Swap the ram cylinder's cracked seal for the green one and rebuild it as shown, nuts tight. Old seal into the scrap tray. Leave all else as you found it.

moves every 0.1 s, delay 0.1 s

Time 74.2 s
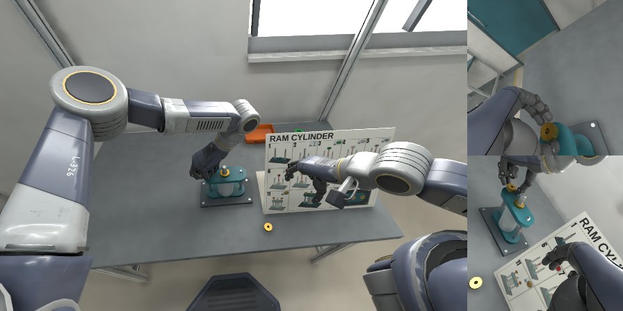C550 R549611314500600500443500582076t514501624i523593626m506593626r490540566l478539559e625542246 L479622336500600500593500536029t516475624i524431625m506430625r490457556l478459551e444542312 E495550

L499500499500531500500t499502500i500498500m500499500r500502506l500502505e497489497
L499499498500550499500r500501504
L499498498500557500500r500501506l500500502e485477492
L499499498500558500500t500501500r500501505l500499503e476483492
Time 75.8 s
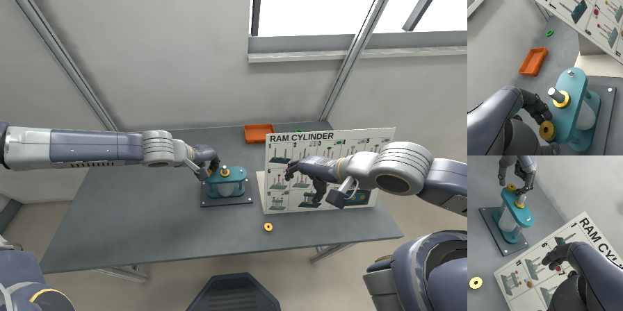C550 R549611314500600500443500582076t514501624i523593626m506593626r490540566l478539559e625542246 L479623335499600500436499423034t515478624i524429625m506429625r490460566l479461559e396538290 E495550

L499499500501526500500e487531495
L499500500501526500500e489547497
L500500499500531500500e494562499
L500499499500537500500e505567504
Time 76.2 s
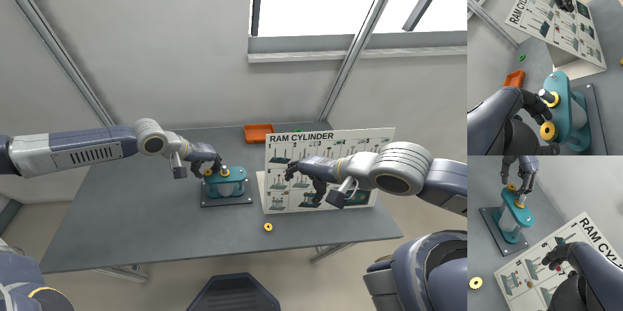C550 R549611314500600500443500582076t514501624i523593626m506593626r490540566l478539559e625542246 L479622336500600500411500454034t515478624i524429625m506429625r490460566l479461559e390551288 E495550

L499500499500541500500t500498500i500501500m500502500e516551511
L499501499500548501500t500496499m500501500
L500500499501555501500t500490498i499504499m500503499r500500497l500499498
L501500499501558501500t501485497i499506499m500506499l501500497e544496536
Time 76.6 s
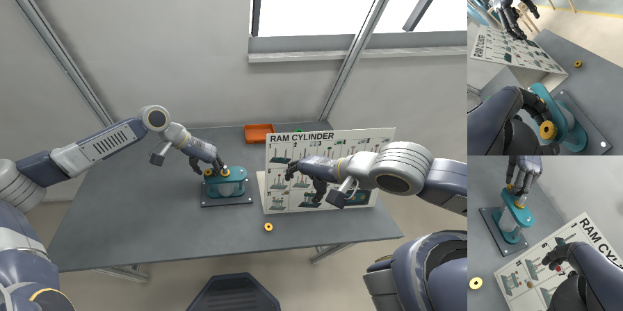C550 R549610314500600500443500582076t514501624i523593626m506593626r490540566l478539559e625542246 L479622336500600500401500514031t515476624i524430625m506430625r490460566l479461559e396573292 E495550

L501500500500557501500t501483496i499508499m500508498r500500497l501499497
L501499500500539500500r500500497l501499498e536490524
L501499499500516501500t499485495i500507498m500508497r500500497l501499498
Lt498483495i500507498m500508498r500500497l500500498
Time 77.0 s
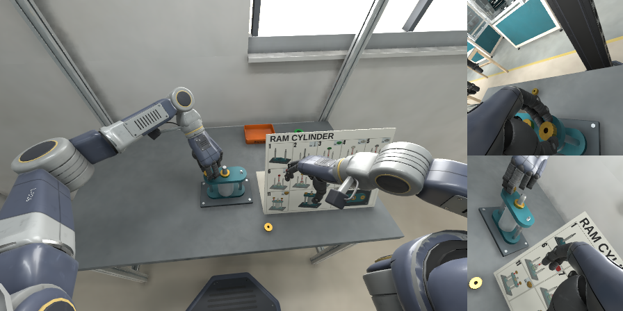C550 R549611314500600499443500582076t514501624i523593626m506593626r490540566l478539559e625542246 L479622336501600499438501578021t518470623i523434625m506433624r490460562l479460556e412571304 E495550

L500499499501499501500r500500497l500500498
L500499499501480501500l500500498
L501500499501457501500r500499497l500499498e464506477
L500500499501445500500
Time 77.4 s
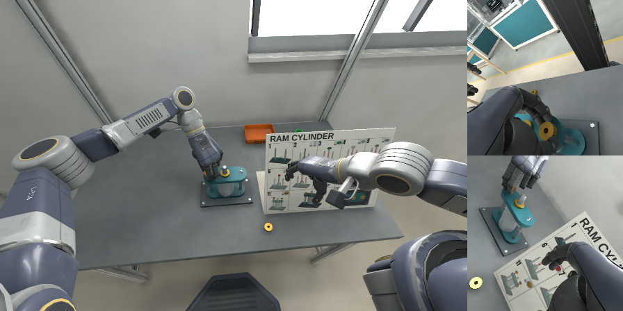C550 R549611314500600500443500582076t514501624i523593626m506593626r490540566l478539559e625542246 L479622336500600500425500566020t516470624i524436624m506434625r490460559l479460553e406572300 E495550

L500499499501443500500e459502466
L500499499500447500500r499499499l500499499
L501499500500453499500e474470479
L501499501501458499500e483443490
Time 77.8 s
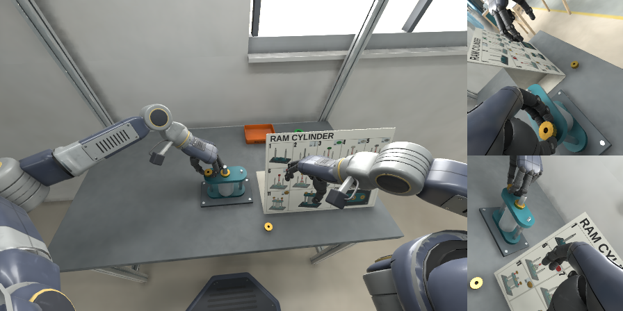C550 R549611314500600500443500582076t514501624i523593626m506593626r490540566l478539559e625542247 L479622336500600500401500490020t515469624i524436624m506433625r490458557l478458551e391567288 E495550

L500499500501464500500t502483495m499509497r500498499e496441497
L500500501500470500500e504453501
L500500501500473499500e511458504
L499500500500473499500
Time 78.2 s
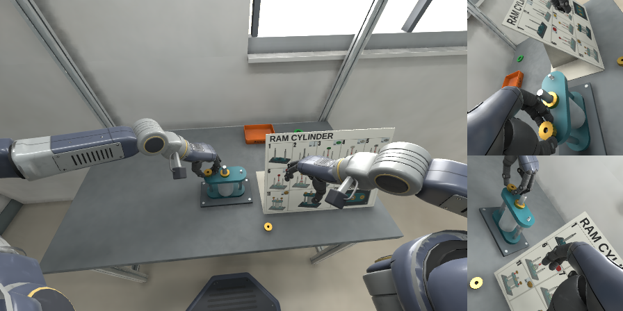C550 R549611314500600500443500582076t514501624i523593626m506593626r490540566l478539559e625542247 L479622336499600500415499447020t515469624i524435624m506434625r490457556l478458551e390549288 E495550

L499500500500471500500
L499500500500469500500
L499500500500469500500
L499499501500465500500e515512518
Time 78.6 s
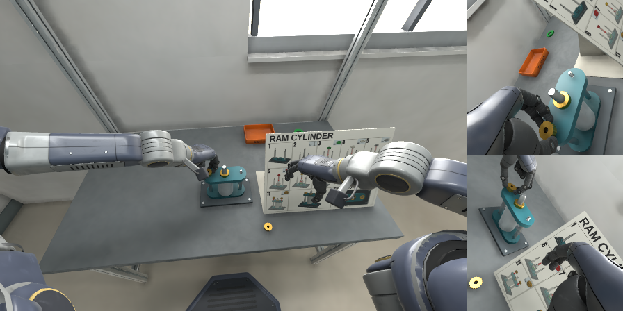C550 R549611314500600500443500582076t514501624i523593626m506593626r490540566l478539559e625542247 L479622335500600500445500416020t516469624i524435624m506433625r490457556l478458551e394542291 E495550

L499500501500455500500e528511527
L499500501500446500500
L499499501500443501500e550514534
L498500501500442501500
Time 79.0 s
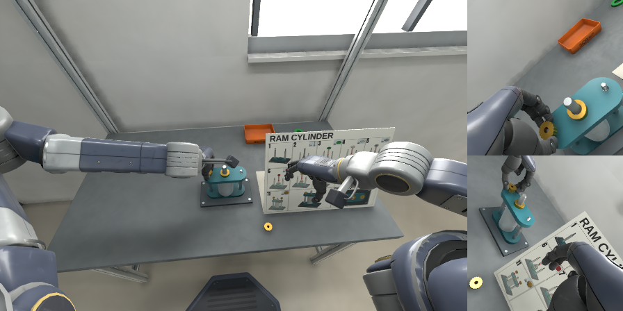C550 R549611314500600500443500582076t514501624i523593626m506593626r490540566l478539559e625542247 L479622336501600500518499402020t516469624i524435624m506434625r490457556l478458551e411550305 E495550

L498500500500442501500e550511523
L497500499499442501500e551488516
L497500499499442501500e552471510
L497500498500442501500e546470504
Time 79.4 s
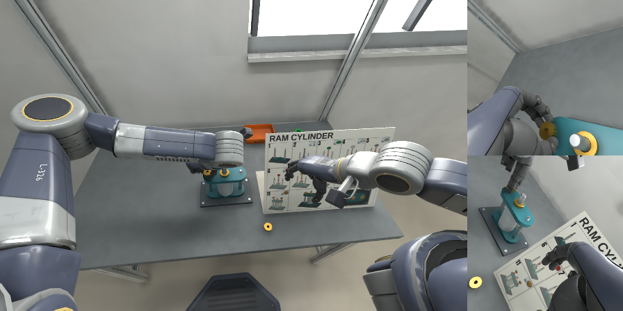C550 R549610314500600500443500582076t514501624i523593626m506593626r490540566l478539559e624542246 L479622336500600500587500451020t516470624i524436624m506435625r490457556l478458551e433546312 E495550

L497500498500442500500e538479501
L497499498499448499500t500488496i499504499m500505498e526489500
L498499498499465499500t500497500i500501500m500501500
L498500498499483499500t500501500i500499500m500499500
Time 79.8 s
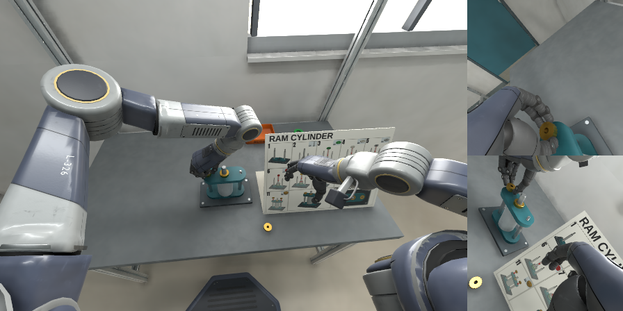C550 R549611314500600499443500582076t514501624i523593626m506593626r490540566l478539559e624542246 L479622336499600501596500527020t516470624i524436624m506435625r490457556l478458551e443541312 E495550

L499500497499494499500t500502500i500497500m500497500
Lt501502500i500496500m500496500
Lt501502499i500496500m500496500
Li500499500
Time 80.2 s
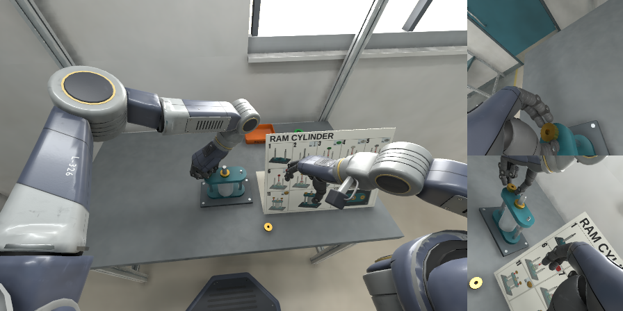C550 R549611314500600500443500582076t514501624i523593626m506593626r490540566l478539559e625542246 L479622336500600500593500536027t516474625i524433624m506432625r490457556l478458551e444542312 E495550

hold
Lt499502500i500499500r500502504l501502502
L499499499500517500500i500498501r500501503l500501503e500492498
L499499499500541500500i500498501m501499500r500502506l500502505
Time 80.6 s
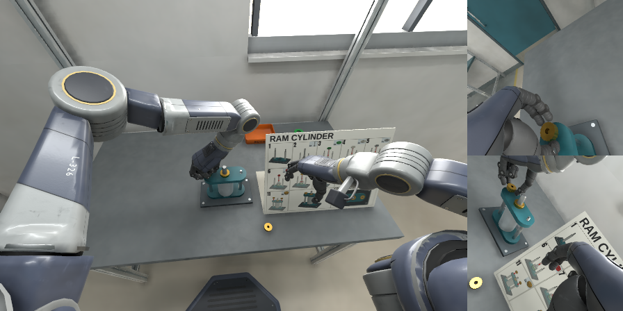C550 R549611314500600500443500582076t514501624i523593626m506593626r490540566l478539559e625542246 L479622336500600500593500536030t516476624i524432624m506429625r490457557l478459552e444542312 E495550

L499499498501555500500r500501504l500501504e490479493
L499500498500558500500i499499500r500500504l500500502
L499499498500558500500t500501500r500500502l501500502e470488492
L499499499500558500500i500499500r500500502e457500492
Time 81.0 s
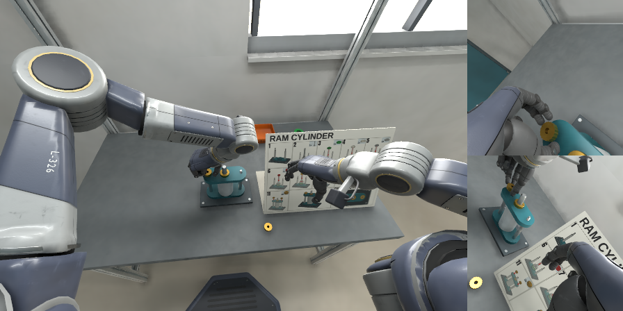C550 R549610314500600500443500582076t514501624i523593626m506593626r490540566l478539559e624542246 L479622336500600500588500453033t515477624i524429625m507429625r490459563l478460557e435533309 E495550

L499500499500558500500r500500502l500500502
L499500499500557499500r500500502l500500502e445503482
L499499498500554499500r500501501
L499499498500550499500r500501501
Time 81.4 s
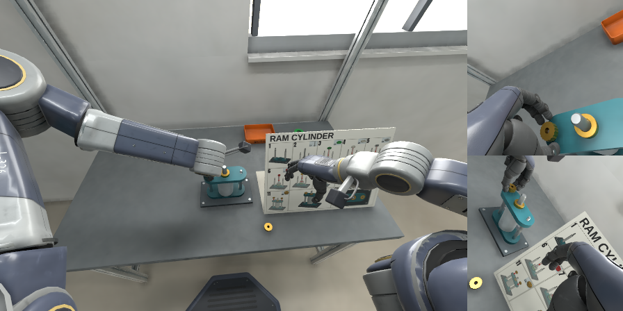C550 R549611314500600500443500582076t514501624i523593626m506593626r490540566l478539559e625542246 L479622336499600500530500405034t515478624i524429625m507429625r490459565l478460559e419533304 E495550

L499499499501545499500e459503474
L499500500501538499500e466508478
L499500500500533499500e473513482
L498500501499531500500e477514485
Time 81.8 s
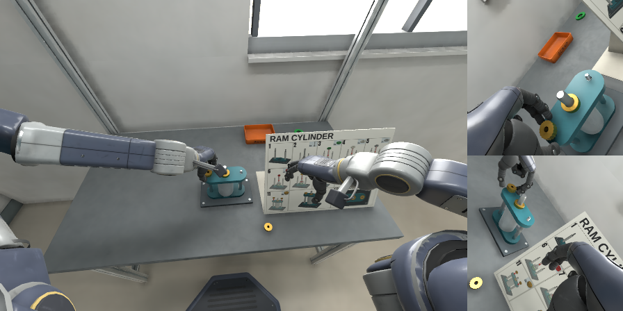C550 R549611314500600500443500582076t514501624i523593626m506593626r490540566l478539559e625542246 L479622335499600500457500410034t515478624i524429625m507429625r490460566l478461560e399536292 E495550

L498499501500530500500e484512489
L499499501501528499500e487516492
L499500500500526499500
L499500500500526500500e487539496
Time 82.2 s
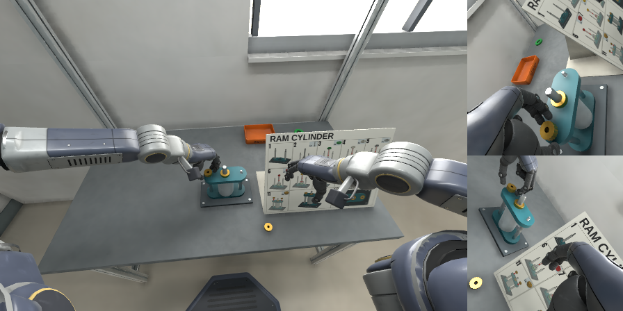C550 R549611314500600500443500582076t514501624i523593626m506593626r490540566l478539559e625542246 L479622336500600500426500433034t515478624i524429625m507429625r490460566l478461560e393541289 E495550

L500499500501527500500e489553497
L500499499500533500500e497564500
L499500499500539500500e510565506
Re501503501 L499501499500544500500
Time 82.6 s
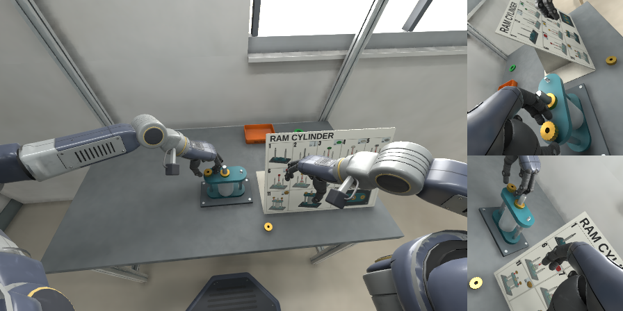C550 R549611314500600500443500582076t514501624i523593626m506593626r490540566l478539559e625542246 L479622336500600500403500478034t515478624i524429625m507429625r490460566l478461560e391569288 E495550

L500501499500551501500t500495500i499503500m500502500r500500499l500500499
L501500499501556501500t500489498i499505499m500505499r500500497l500500497
L501499499501558501500t501483496i499508498m499508498l501500497e546494536
L501499499500552501500t501483495i499509498m499509497r500500497
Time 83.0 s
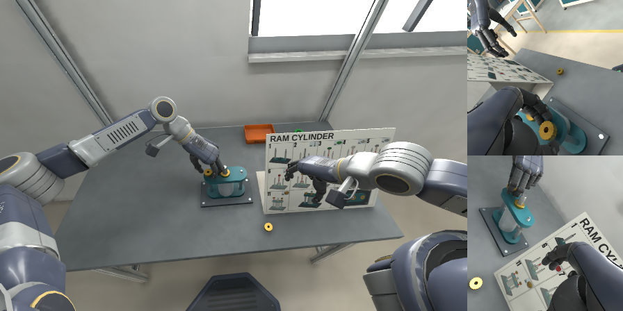C550 R549611314500600500443500582076t514501624i523593626m506593626r490540566l478539559e625543246 L479622336501600500415501553024t516471623i523433625m506432624r490460564l478460558e407572301 E495550

L501498499500530500500r500500497l501499498
Lt500485496i500507499m500507498r500500497l501500498
L500499498501501501500r500500497l500500498
L500499499501493502500t499484495r500500497l500500498
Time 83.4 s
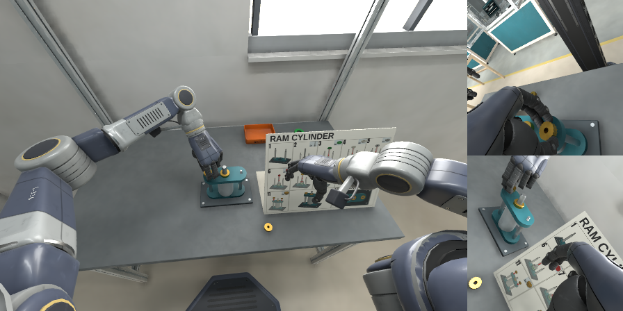C550 R549610314500600500443500582076t514501624i523593626m506593626r490540566l478539559e625542245 L479622336501600499440501580020t517470623i523435625m505435624r490460561l479460555e413571304 E495550

L500499499501471502500t499483495l500500498e477502486
L500499499501451501500r500499498l500499498e460502474
L499499499501444500500t499487497i499504499m500505499l500499498
L500499499501444499500t499490497i499503499m501504499r500499498e462501467
